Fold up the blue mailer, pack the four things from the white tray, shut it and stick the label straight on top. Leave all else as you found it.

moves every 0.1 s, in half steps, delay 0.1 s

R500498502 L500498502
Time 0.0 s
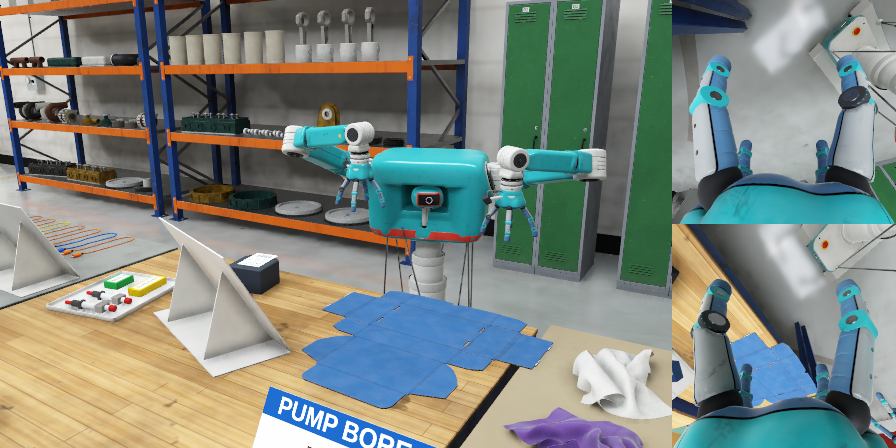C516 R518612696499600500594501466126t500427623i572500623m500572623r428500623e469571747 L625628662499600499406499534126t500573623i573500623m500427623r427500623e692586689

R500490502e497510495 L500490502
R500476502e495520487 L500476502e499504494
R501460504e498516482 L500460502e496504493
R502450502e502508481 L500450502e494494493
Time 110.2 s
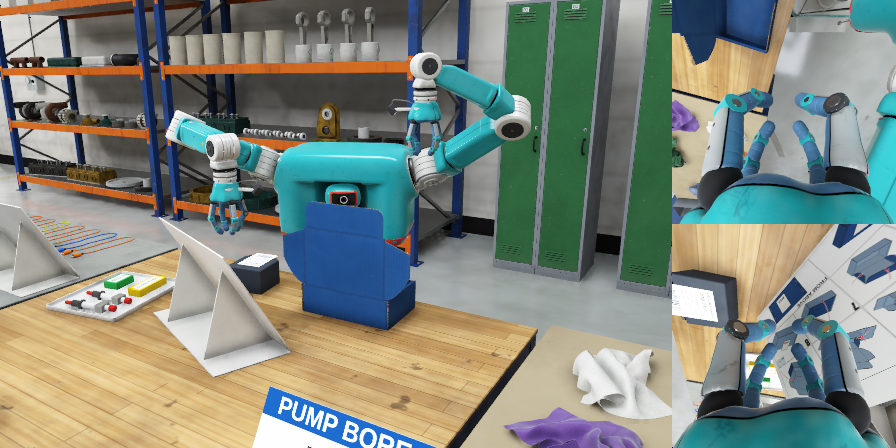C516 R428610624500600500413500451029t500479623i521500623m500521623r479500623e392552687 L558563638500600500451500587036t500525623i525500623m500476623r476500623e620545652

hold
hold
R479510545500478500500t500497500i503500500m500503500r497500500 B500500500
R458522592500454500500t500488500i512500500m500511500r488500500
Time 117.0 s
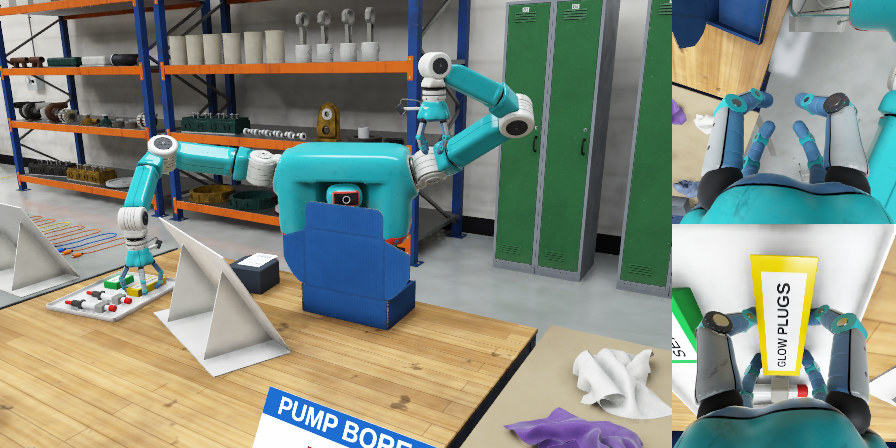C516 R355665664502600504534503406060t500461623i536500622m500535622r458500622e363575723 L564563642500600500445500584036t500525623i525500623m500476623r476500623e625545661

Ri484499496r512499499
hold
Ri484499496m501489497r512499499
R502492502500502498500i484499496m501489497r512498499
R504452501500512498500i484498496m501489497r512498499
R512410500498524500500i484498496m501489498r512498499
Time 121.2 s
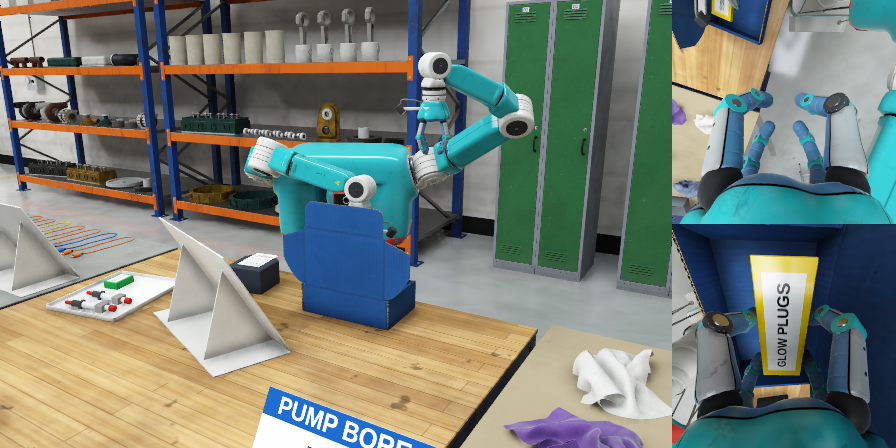C516 R514638616499599489403497477061t500461623i536500623m500535623r458500623e454569657 L564563642500600500445500584036t500525623i525500623m500476623r476500623e625545661

R495558495i484494496m505492498r509494499
R498564498i484494496m505492498r508494499
R500564502i484494496m505492498r508494499
R501564504i484494496m505492498r508494499
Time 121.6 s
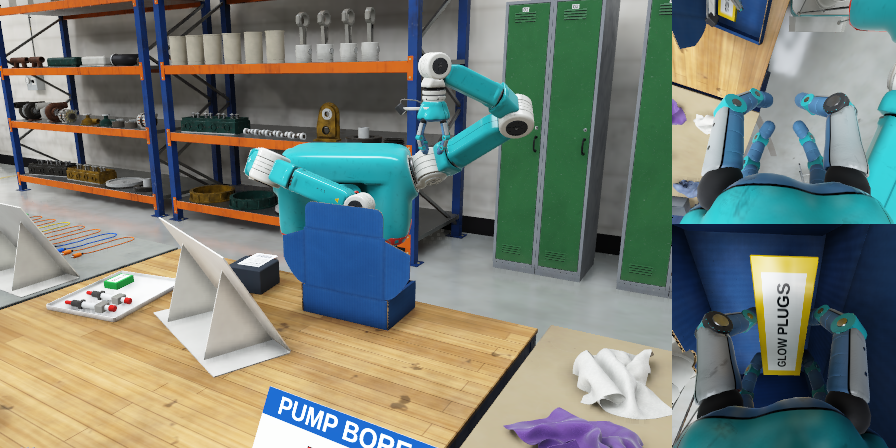C516 R514651614499599489403496477061t500461623i536500623m500535623r458500623e454577656 L564563642500600500445500584036t500525623i525500623m500476623r476500623e625545661

R501554504500502498500i485494496m505492498r508494499
R500532502i485494496m505492498r508494499
R500518500i484494496m505492498r508494499
R500514502i484494496m505493498r508494499
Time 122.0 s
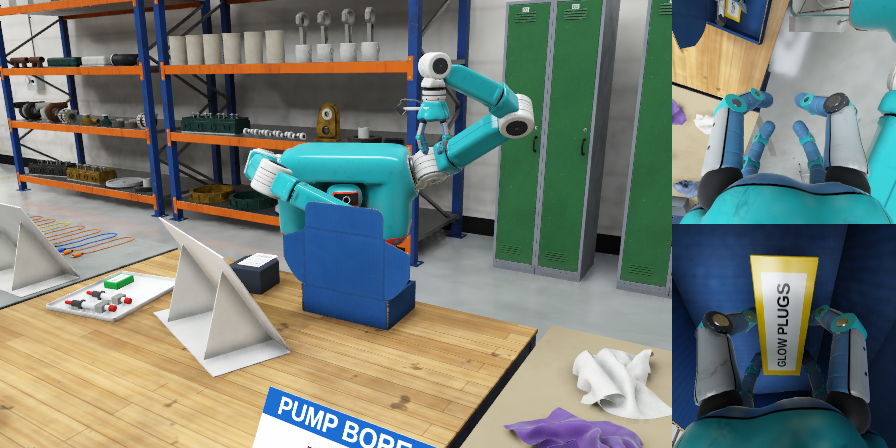C516 R513662614499599489403497478061t500461623i536500623m500535623r458500623e455584655 L564563642500600500445500584036t500525623i525500623m500476623r476500623e625545661

R500510502t500506499i492497499m503496499r504497500e498520498
Rt500501500i500500501m500499500r501500500
R500498502t500498500i501500500m500501500r499500500
Rt500497500i502500500m500503500r497500500
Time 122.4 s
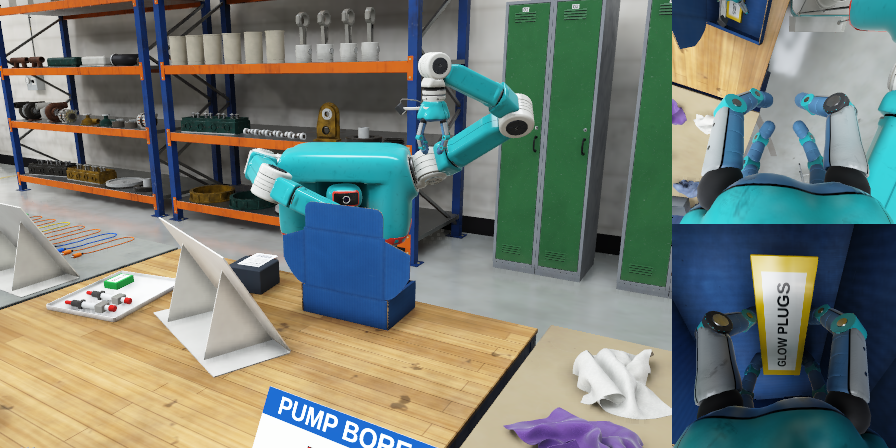C516 R513664614499599489403497478062t500460623i537500623m500536623r457500623e455587655 L564563642500600500445500584036t500525623i525500623m500476623r476500623e625545661

Rt500497500i503500499m500504500r496500500
Rt500493500i510500500m500511500r492500500
Ri510500500
Rt500496500i507500500r498500500
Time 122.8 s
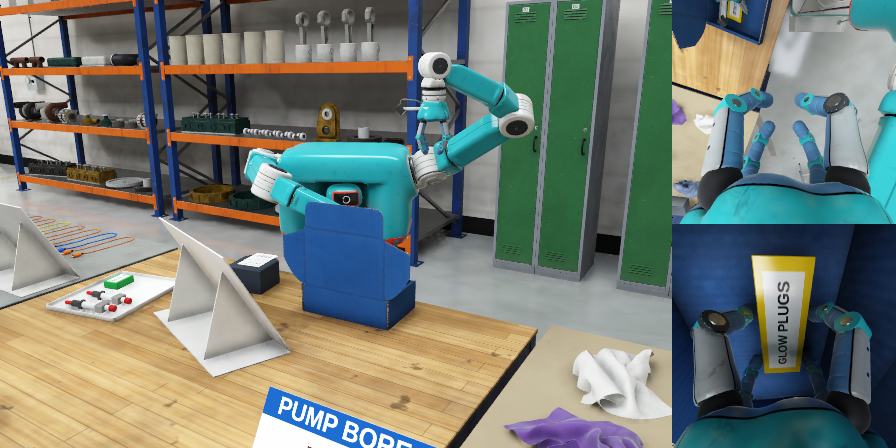C516 R514664614499599489403497478075t500454623i543500623m500542623r452500623e455587655 L564563642500600500445500584036t500525623i525500623m500476623r476500623e625545661

Rt500499500r502500500
hold
hold
hold
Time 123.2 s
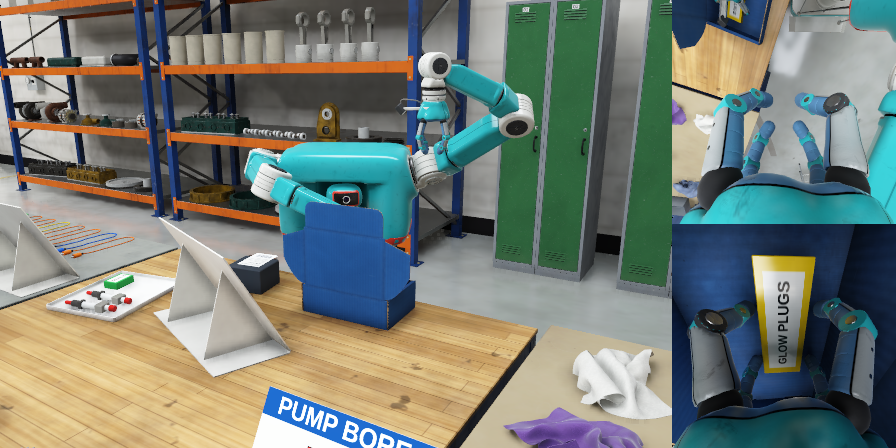C516 R514664615500599489403497478082t500452623i548500623m500547623r452500623e455587655 L564563642500600500445500584036t500525623i525500623m500476623r476500623e625545661

Re498510498
Re487528498
Re484544499
R500496500e486554501
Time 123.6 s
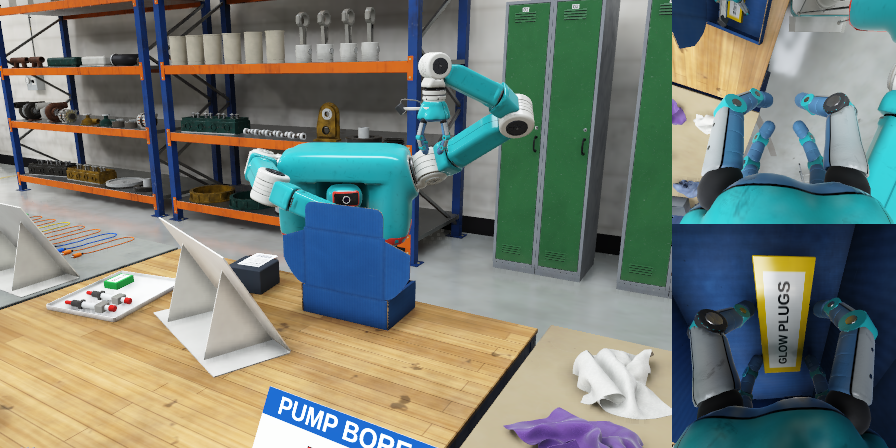C516 R514664615500599489403497477082t500452623i548500623m500547623r452500623e454590655 L564563642500600500445500584036t500525623i525500623m500476623r476500623e625545661

Re489558504
Re495554505
R500496500498500500500e498552509
Re502552510
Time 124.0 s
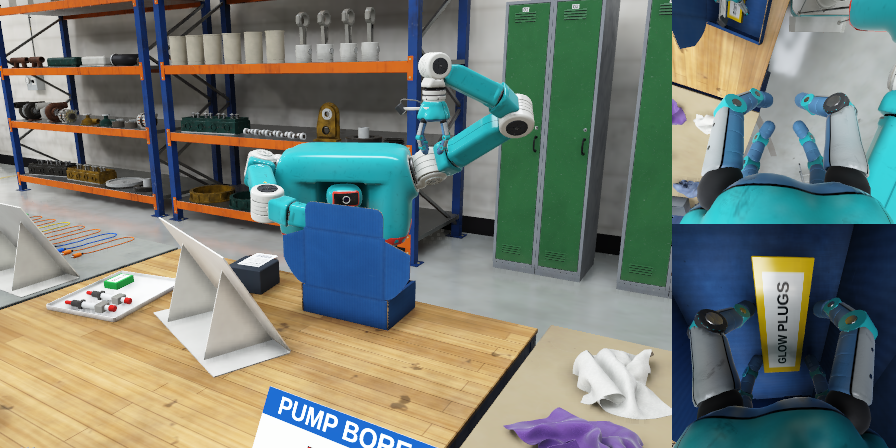C516 R514664615499599489403497477082t500452623i548500623m500547623r452500623e451602656 L564563642500600500445500584036t500525623i525500623m500476623r476500623e625545661

R500494502489500508500
R501490504479500517500
R503486504468500523500
R503486505459500527500
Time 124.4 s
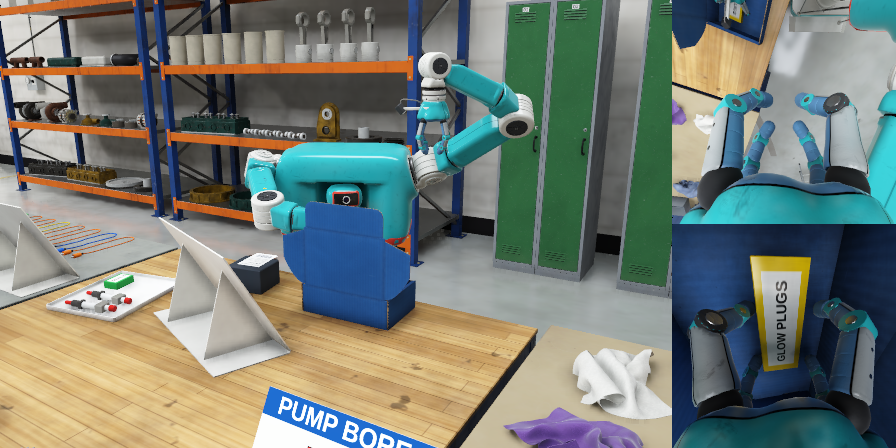C516 R513663614491597479403486478082t500452623i548500623m500547623r452500623e452607657 L564563642500600500445500584036t500525623i525500623m500476623r476500623e625545661

R500488502459500527500e523494503
R497488495462500524500e522504506
R491492487473502516500
R489494484487500509500
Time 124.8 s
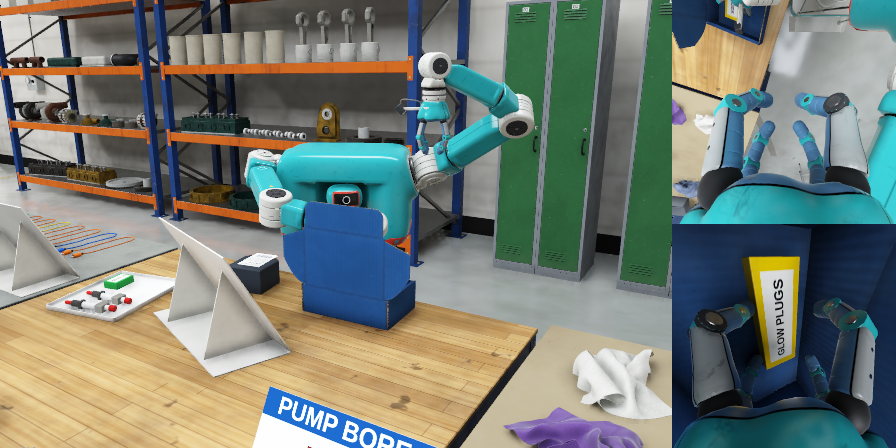C516 R512660613473583450408462487082t500452623i548500623m500547623r452500623e457606657 L564563642500600500445500584036t500525623i525500623m500476623r476500623e625545661

R491480487506500499500
R497460496522500487500
R501448506534500479500
R504442511541500473500t500498500i502500500m500503500r498500500
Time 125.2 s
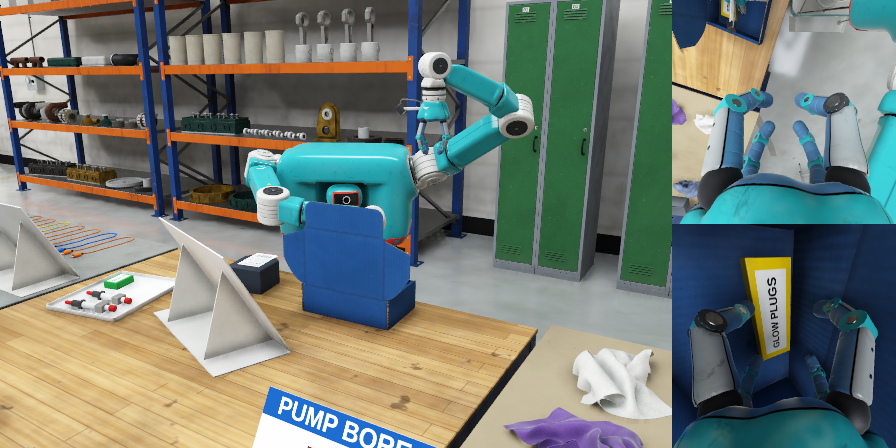C516 R511655611478588459407469483082t500452623i548500623m500547623r452500623e456604657 L564563642500600500445500584036t500525623i525500623m500476623r476500623e625545661

R490430529533490483500t500494500i506500500m500507500r493500500
R469418549518478496500t500494500i506500500e443468489
R448432574509472504500e425474491
R433460593507472505500r498500500e413476495
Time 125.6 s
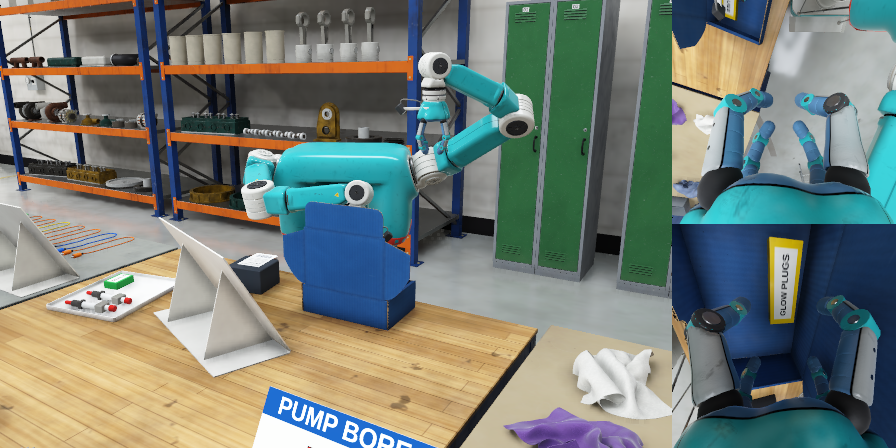C516 R508640620490597476407482468093t500447623i553500623m500553623r447500623e447599655 L564563642500600500445500584036t500525623i525500623m500476623r476500623e625545661

R427480601507472505500e404462501
R420486600507472507500e404458508
R408488590507470507500e399460517
R397488576509470504500e390462529
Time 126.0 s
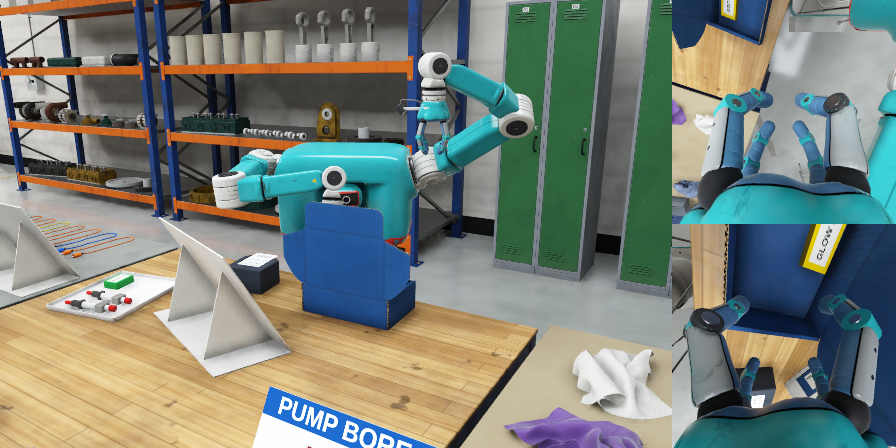C516 R491636641491597479417481448095t500446623i554500623m500554623r446500623e427591655 L564563642500600500445500584036t500525623i525500623m500476623r476500623e625545661

R387486556509472504500e386472542
R379488539507472505500
R378490531507470505500
R375490528509470504500
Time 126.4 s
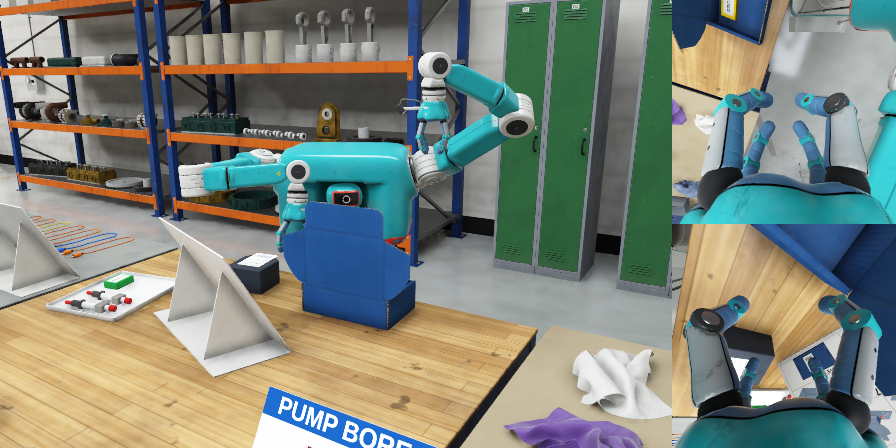C516 R466633652493598482431482430095t500446623i554500623m500554623r446500623e401585664 L564563642500600500445500584036t500525623i525500623m500476623r476500623e625545661

R375486526507472505500
R377486525507472503500
R379488525507470503500
R377488525505470503500
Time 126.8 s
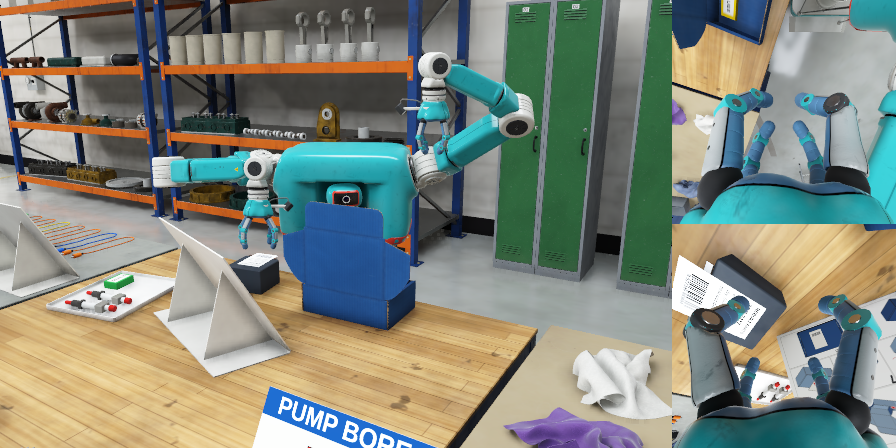C516 R439631657494599486448485416095t500446623i554500623m500554623r446500623e376583686 L564563642500600500445500584036t500525623i525500623m500476623r476500623e625545661

R377490525505470503500
R377492525505470503500
R376500523507470503500
R376510523507470503500
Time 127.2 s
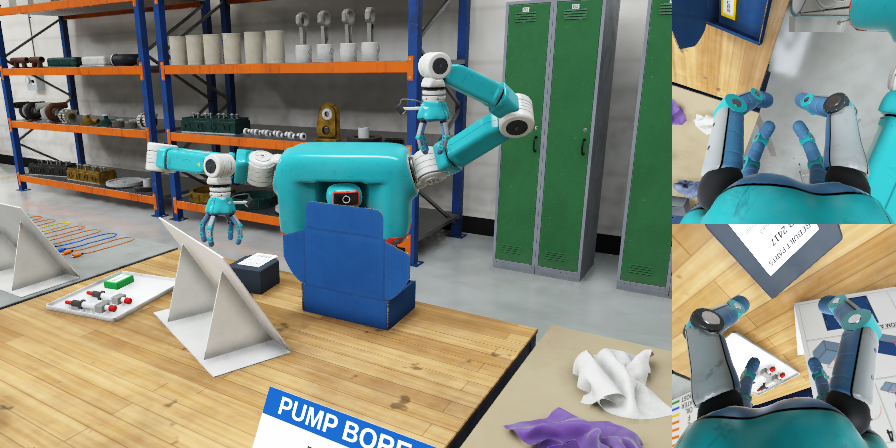C516 R412629663496599489469489406095t500446623i554500623m500554623r446500623e364577716 L564563642500600500445500584036t500525623i525500623m500476623r476500623e625545661

R378520523505470503500
R378526523505470503500
R380530523504470501500
R380530523504468501500
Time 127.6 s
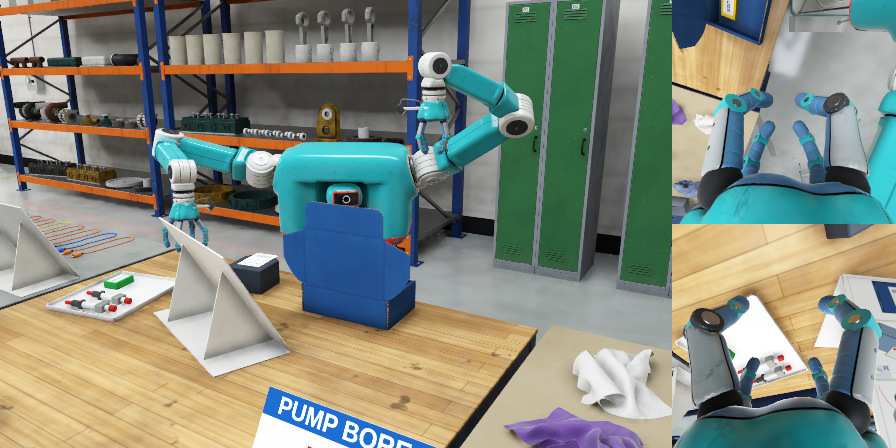C516 R385634668497600493490493401095t500446623i554500623m500554623r446500623e364570738 L564563642500600500445500584036t500525623i525500623m500476623r476500623e625545661

R380530523506468501500
R380532521506470501500
R380532521504470501500
R380532523504468501500
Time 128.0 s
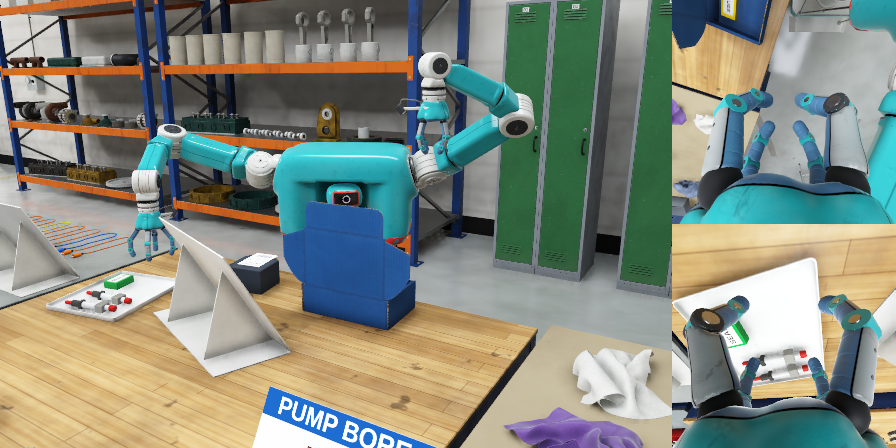C516 R358642672499600497513497401095t500446623i554500623m500554623r446500623e365568743 L564563642500600500445500584036t500525623i525500623m500476623r476500623e625545661

R382532524504468501500
R384532522504470501500
R421520514504480499500
R471506508
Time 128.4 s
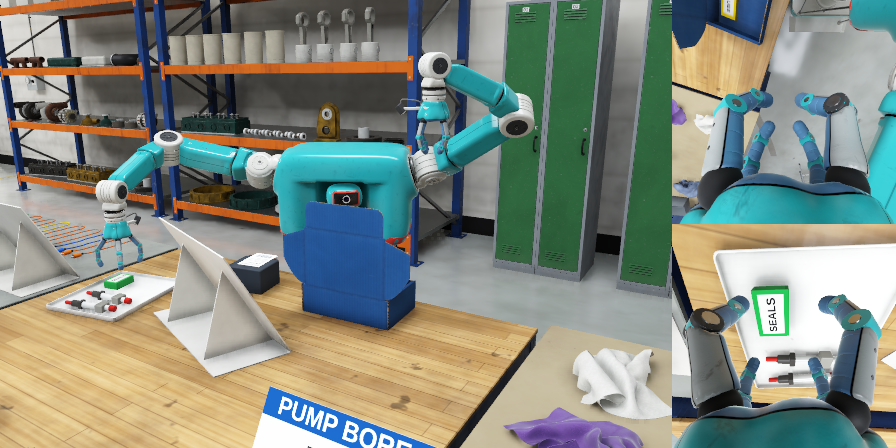C516 R333649677500600500535500406095t500446623i554500623m500554623r446500623e363573740 L564563642500600500445500584036t500525623i525500623m500476623r476500623e625545661

hold
R502496502498500502500
hold
hold
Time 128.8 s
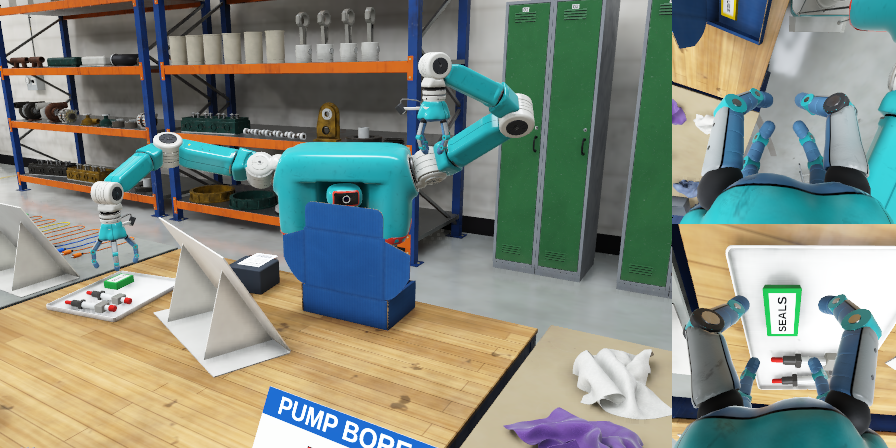C516 R332649677500600500536500407095t500446623i554500623m500554623r446500623e363574739 L564563642500600500445500584036t500525623i525500623m500476623r476500623e625545661

hold
hold
R500496500
R500496498
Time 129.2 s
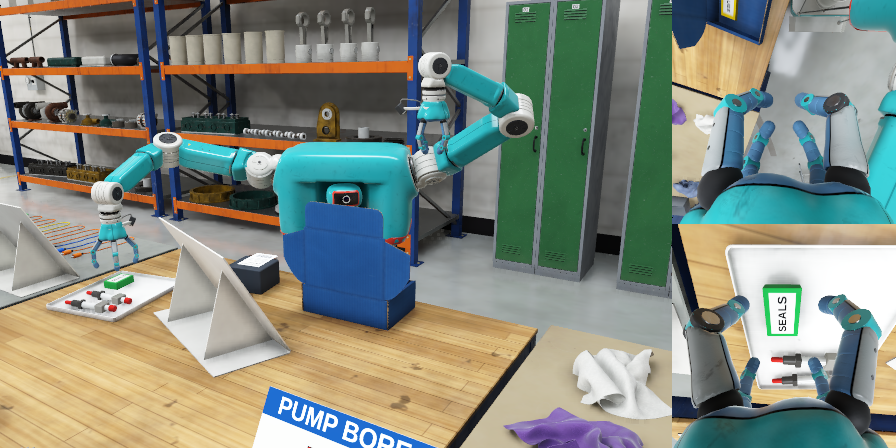C516 R332649677500600500536500407095t500446623i554500623m500554623r446500623e363574739 L564563642500600500445500584036t500525623i525500623m500476623r476500623e625545661

hold
hold
R501540504
R501576506500502500500
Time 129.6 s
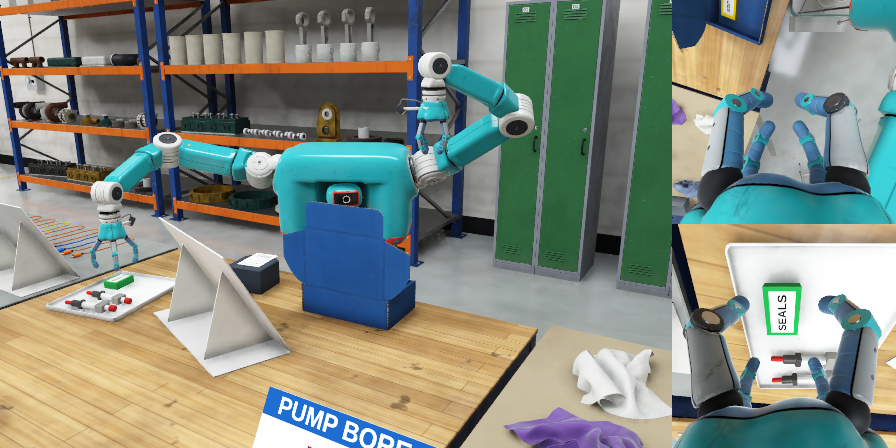C516 R332650677500600499536499407095t500446623i554500623m500554623r446500623e363574739 L564563642500600500445500584036t500525623i525500623m500476623r476500623e625545661

R499566504
R498536502
R500522502
R502520502
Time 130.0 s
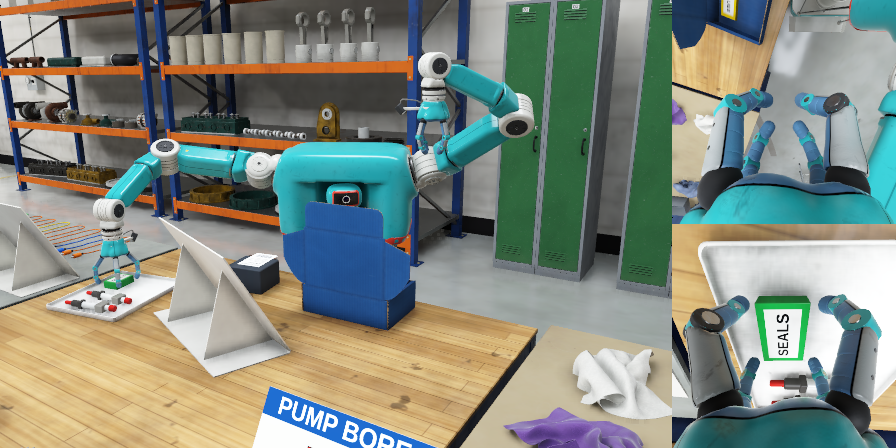C516 R332663678500600500535500406095t500446623i554500623m500554623r446500623e362580737 L564563642500600500445500584036t500525623i525500623m500476623r476500623e625545661

R500512500
hold
hold
R500498502t500506500i495500500m500495500r505500500
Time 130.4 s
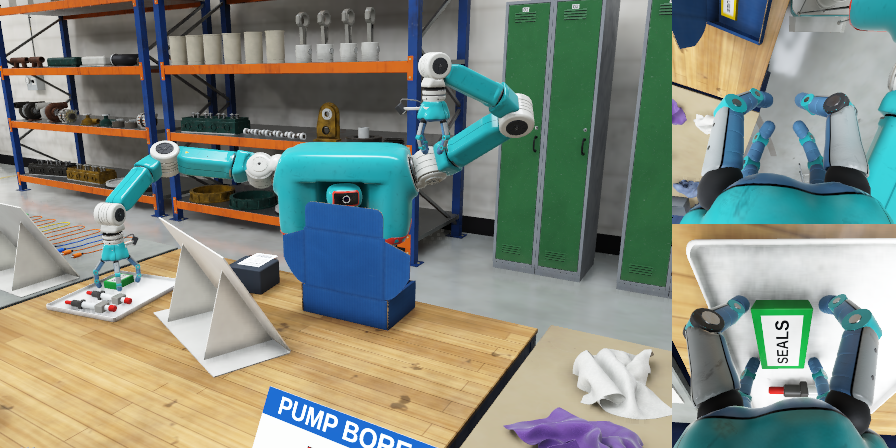C516 R332665678500600500535500406095t500446623i554500623m500554623r446500623e361581736 L564563642500600500445500584036t500525623i525500623m500476623r476500623e625545661

Ri494500500m500494500
Rm500494500r506500500
Ri494500500m500494500r506500500
Ri494500500m500494500r506500500
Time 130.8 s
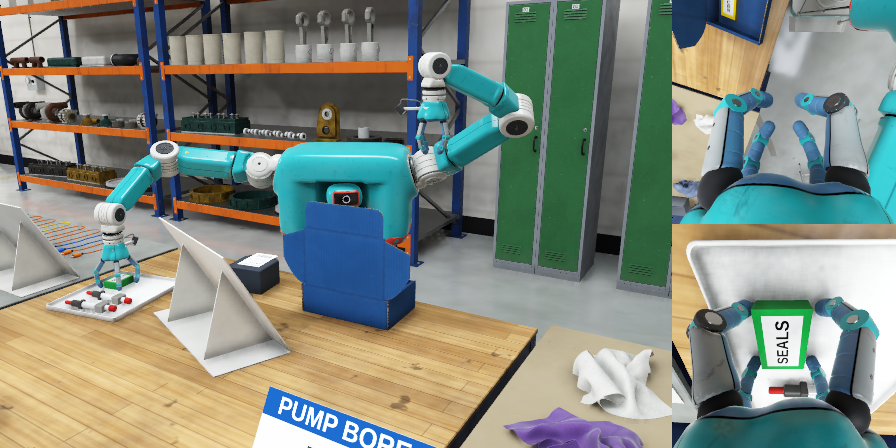C516 R332665678500600500535500406084t500452623i549500623m500549623r450500623e361581736 L564563642500600500445500584036t500525623i525500623m500476623r476500623e625545661

Rt500501500m500494500r505500500
Rt500502500i495500500m500495500r505500500
Rt500504500i495500500m500495500r505500500
Rt500505500i495500500m500495500r505500500
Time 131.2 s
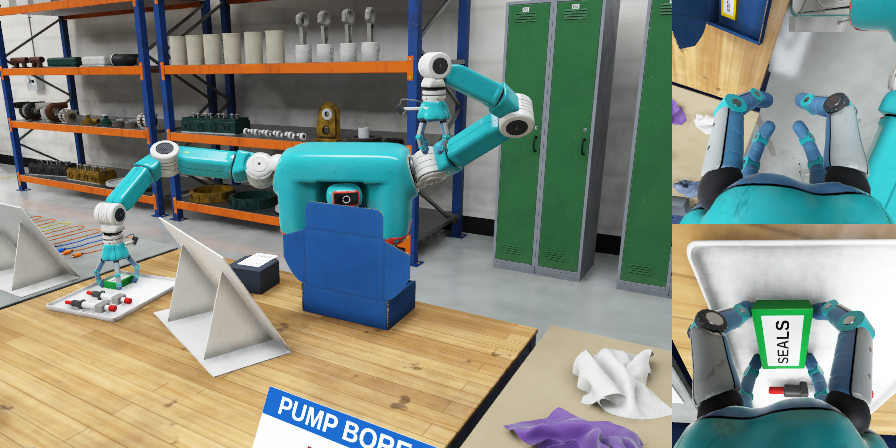C516 R332665678500600500535500406077t500453623i544500623m500543623r455500623e361581736 L564563642500600500445500584036t500525623i525500623m500476623r476500623e625545661

Rt500505500i495500500m500500501r500500501
Rt500499500i499500500m500501500
Rt500504499i494500499m500492499r507500499
Rt500509499i487500498m500484497r515500498
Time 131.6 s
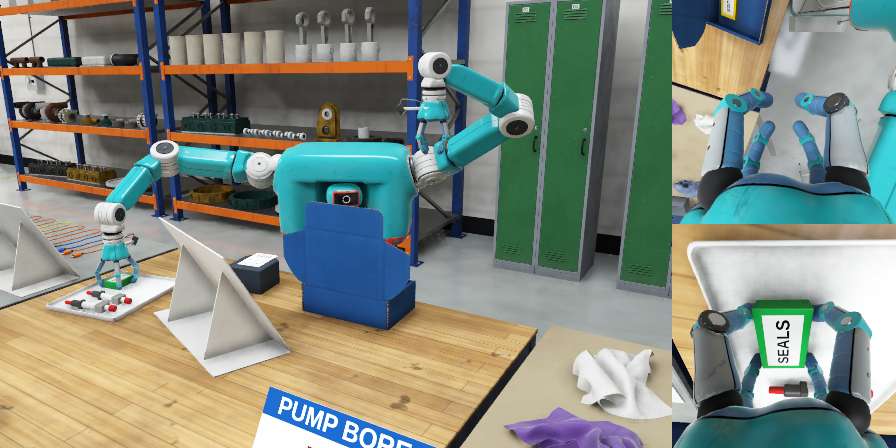C516 R332665678500600500535500406075t500455623i542500623m500543623r456500623e361581736 L564563642500600500445500584036t500525623i525500623m500476623r476500623e625545661

Rt500513498i482500497m500480496r520500496
hold
hold
hold
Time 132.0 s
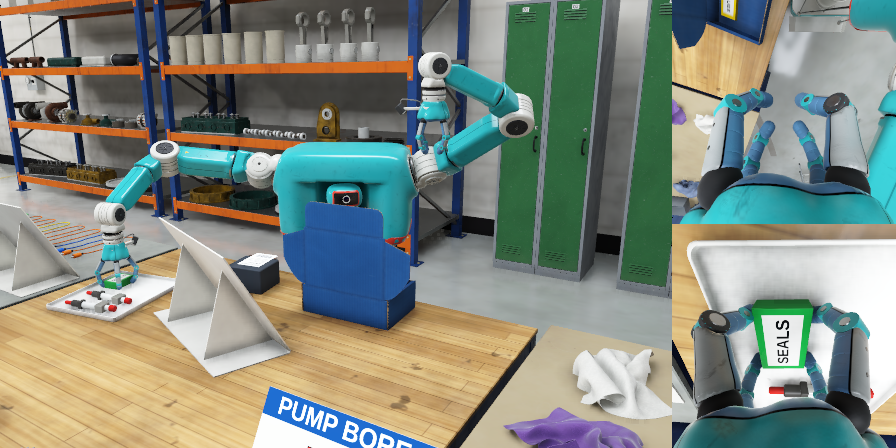C516 R332665678500600500535500406069t500457623i539500623m500540623r458500623e361581736 L564563642500600500445500584036t500525623i525500623m500476623r476500623e625545661

R504450499500512500500
R516406497498526500500
R547406492498530500500
R581434486498530500500
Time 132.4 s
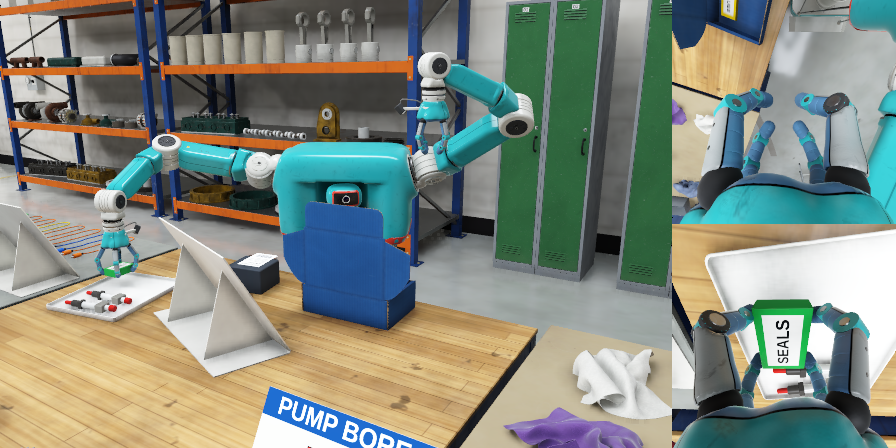C516 R334653677500600499523499403069t500457623i539500623m500540623r458500623e362576739 L564563642500600500445500584036t500525623i525500623m500476623r476500623e625545661

R598458482498530500500
R609470482498530500500
R612476481498528500500
R612478481498530498500
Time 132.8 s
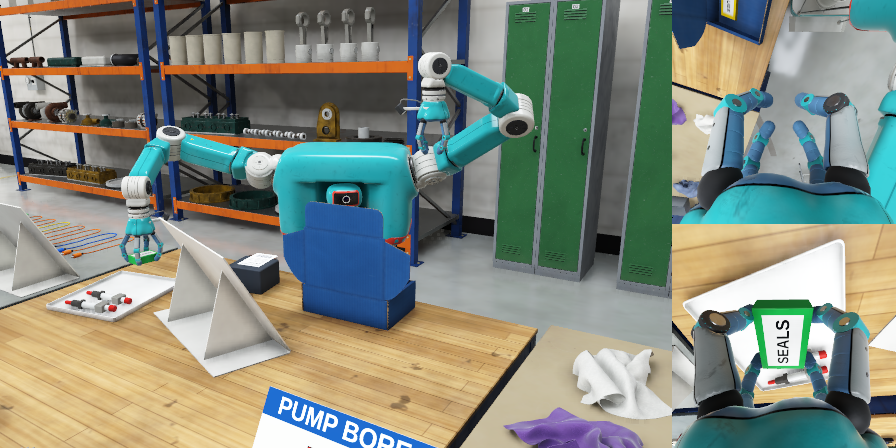C516 R357644673498600498501498400069t500457623i539500623m500540623r458500623e364569743 L564563642500600500445500584036t500525623i525500623m500476623r476500623e625545661

R612480479498530498500
R610480478498530498500
R612482477498530498500e492520459
R612484477498530498500
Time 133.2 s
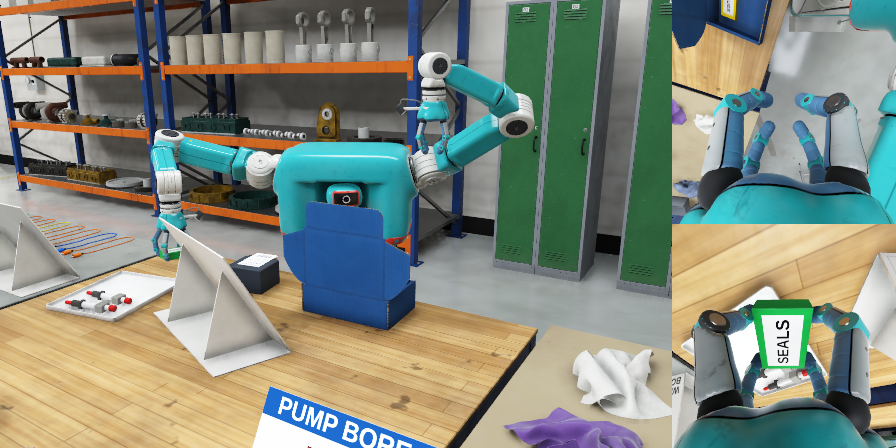C516 R381641668497600497479496402069t500457623i539500623m500540623r458500623e364571739 L564563642500600500445500584036t500525623i525500623m500476623r476500623e625545661

R611484475498530498500
R609484476498532498500
R611484475498532498500m499483497
R611484475498530498500m499483497
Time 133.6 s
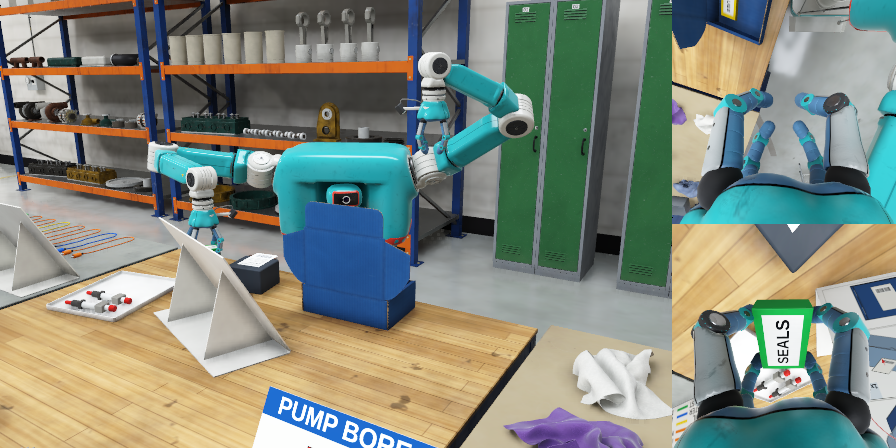C516 R405638663496600495458494410069t500457623i539500623m500540623r458500623e362578724 L564563642500600500445500584036t500525623i525500623m500476623r476500623e625545661

R611484475497530496500m499483497e527528390
R612484477497530496500m499483496e542520385
R612484477498530498500m499483496
R611486475498530498500m499483496
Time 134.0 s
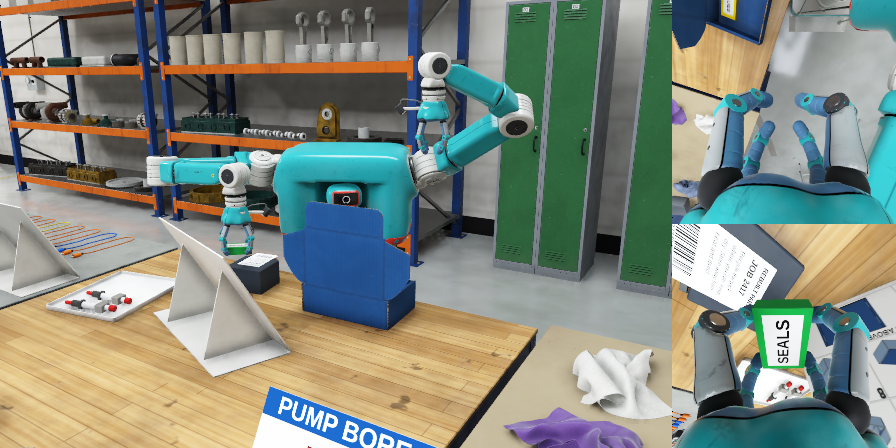C516 R430635657496600494439493421069t500457623i539500623m500540623r458500623e368585700 L564563642500600500445500584036t500525623i525500623m500476623r476500623e625545661

R611486475498530498500m498483496
R610484478497530496500m498483496
R609484476497530496500m498483496
R611488473498530498500m498483496
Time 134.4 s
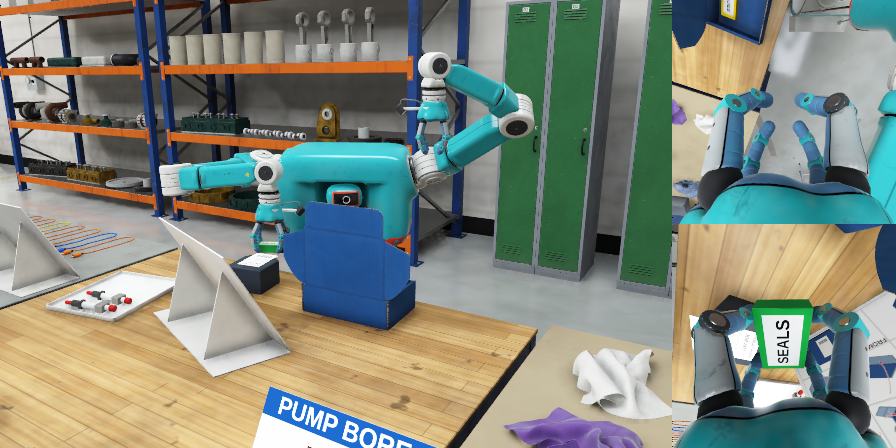C516 R454632651496600493423492437069t500457623i539500623m500540623r458500623e385587676 L564563642500600500445500584036t500525623i525500623m500476623r476500623e625545661

R607494464498530498500m498483496
R603502452498530498500m498483496
R595512444497530496500m498483496
R589518437495530497500m498483496
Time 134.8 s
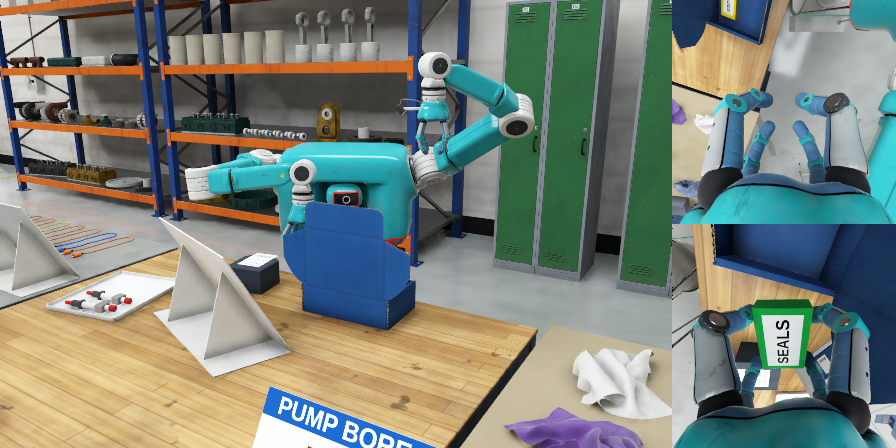C516 R477632642494600492410492457069t500457623i539500623m500540623r458500623e407587661 L564563642500600500445500584036t500525623i525500623m500476623r476500623e625545661

R586522431495530497500m498483496
R580522435496526499500m498483496
R549512459498516498500m498483496
Rm498483496
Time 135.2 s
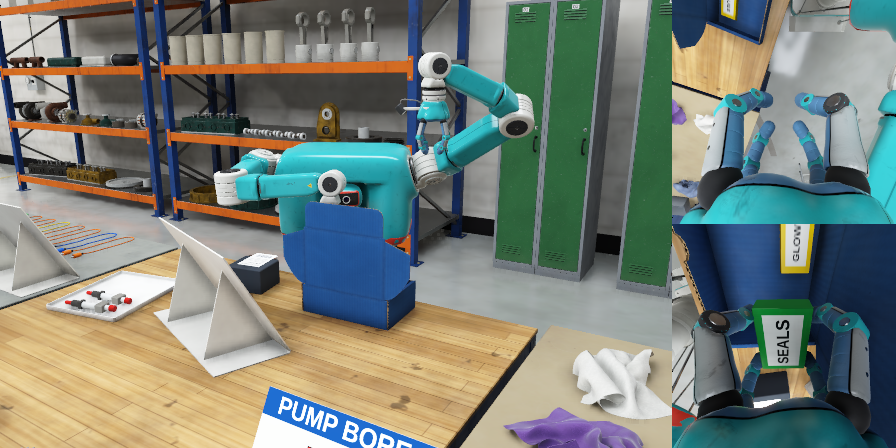C516 R495637628493599491403491476069t500457623i539500623m500540623r458500623e428589654 L564563642500600500445500584036t500525623i525500623m500476623r476500623e625545661

R498498498m498483496
Rm498483496
R500502500498500500500m498483496
R498524498m498483496e498508500
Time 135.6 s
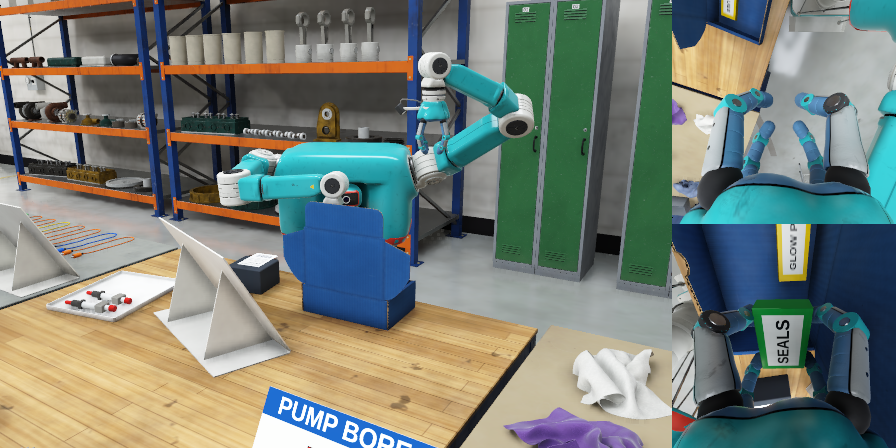C516 R496637627494599491403492477069t500457623i539500623m500540623r458500623e430589654 L564563642500600500445500584036t500525623i525500623m500476623r476500623e625545661

R495550497m497483496e498522500
R496564499m497483496r518501497
R498566500m497483496r518501497
R500564502m497483496r518501497
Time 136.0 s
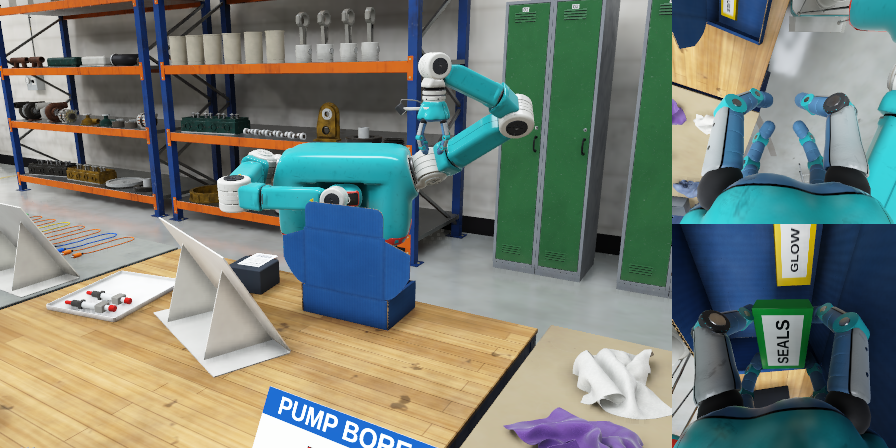C516 R495649626494599490403492477069t500457623i539500623m500540623r458500623e430594654 L564563642500600500445500584036t500525623i525500623m500476623r476500623e625545661

R500560502m497483496r518501497
R500542502i484501497m497483496r518501497
R500524502m497483496r518501497
R500516502m497483496
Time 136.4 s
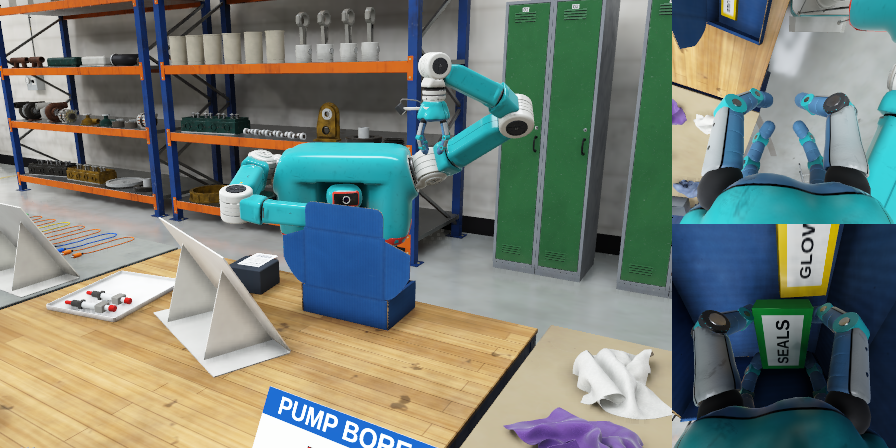C516 R495661626494599490403492477069t500457623i539500623m500540623r458500623e430601655 L564563642500600500445500584036t500525623i525500623m500476623r476500623e625545661

R500514502t500508499i488500498m498487497r513501498
Rt500503500i496500500m499496500r505500500
Rt500499500i501500500m500501500r499500500
Rt500498500i502500500m500502500r498500500
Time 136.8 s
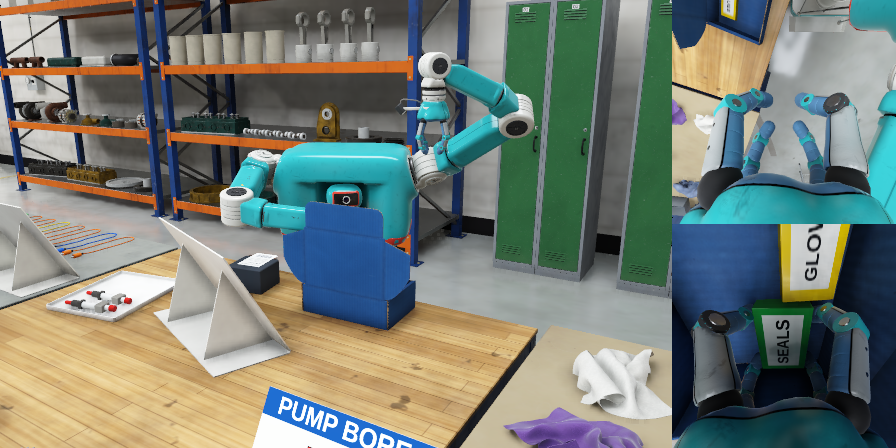C516 R495664626494599490403492477071t500457623i540500623m500541623r457500623e430603655 L564563642500600500445500584036t500525623i525500623m500476623r476500623e625545661

Rt500497500i503500500m500503500r497500500
Rt500496500i504500500m500504500r496500500
Rt500493500i509500500m500509500r493500500
Rt500495500m500507500r495500500
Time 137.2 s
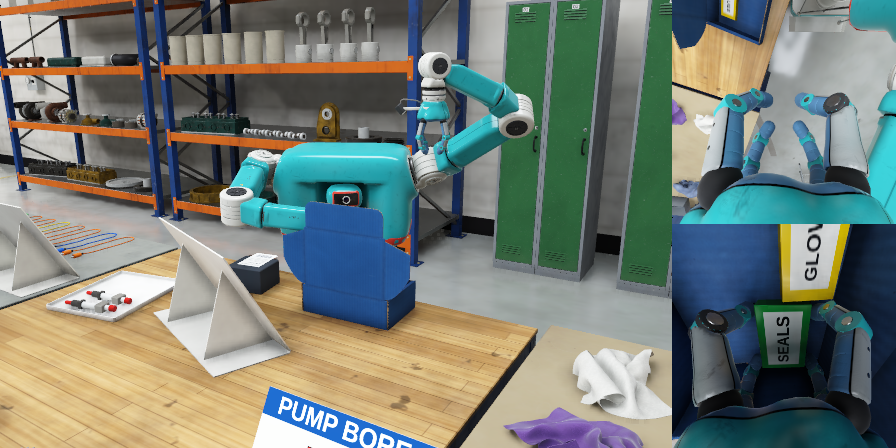C516 R495663626494599490403492477078t500453623i544500623m500544623r453500623e430603655 L564563642500600500445500584036t500525623i525500623m500476623r476500623e625545661

Rt500499500i505500500m500504500r498500500
hold
hold
hold
R502494502489500506500
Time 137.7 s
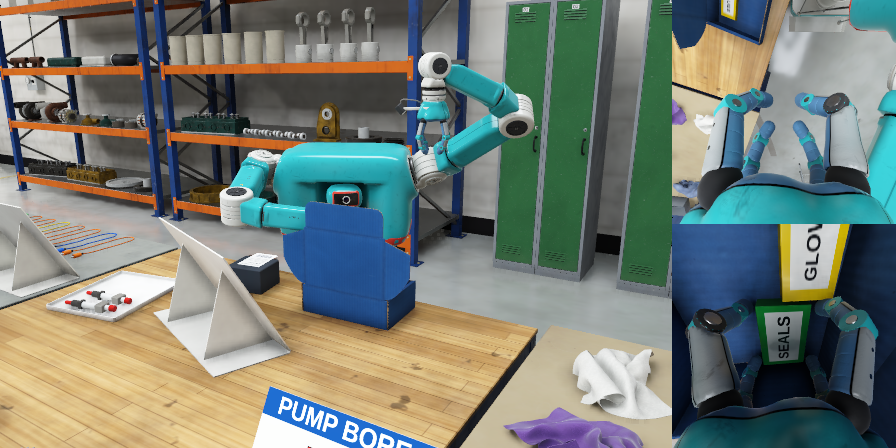C516 R495663626494599490403492477086t500450623i550500623m500550623r450500623e430603655 L564563642500600500445500584036t500525623i525500623m500476623r476500623e625545661

R503488504478500513500
R503486505468500521500
R503486505459500527500e542470494
R500486502458500525500e544474495
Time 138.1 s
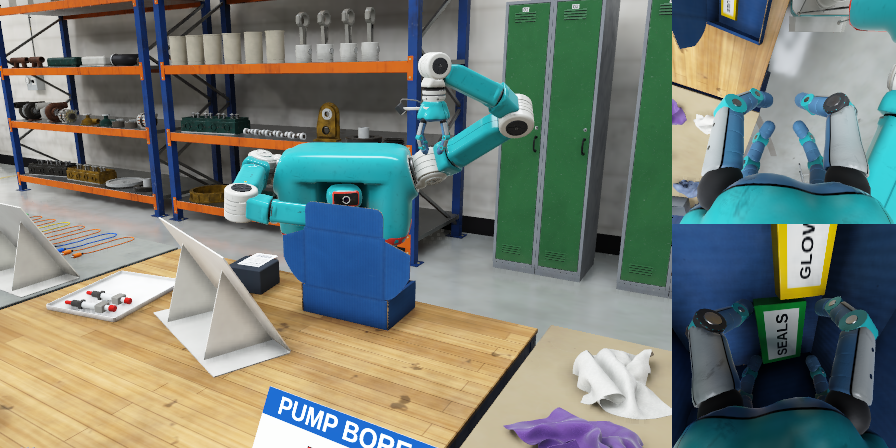C516 R495662626482594472405476481086t500450623i550500623m500550623r450500623e433601655 L564563642500600500445500584036t500525623i525500623m500476623r476500623e625545661

R497488495464500522500
R491494487477500515500
R488492482
R492478489507502496500
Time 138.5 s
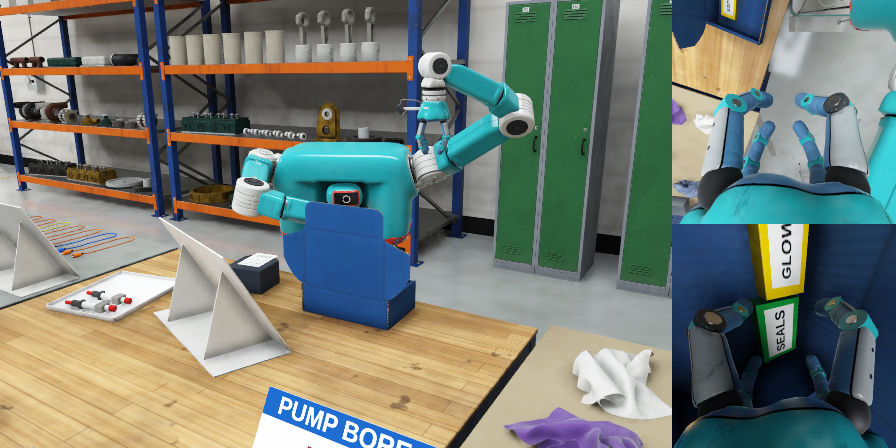C516 R493659624470582451409459488086t500450623i550500623m500550623r450500623e440596654 L564563642500600500445500584036t500525623i525500623m500476623r476500623e625545661

R498460500523502485500
R504448507536500476500
R500442512542498475500t500503500i497500500m500497500r503500500
R488428531529498484500t500505500i494500500m500494500r506500500e458470503
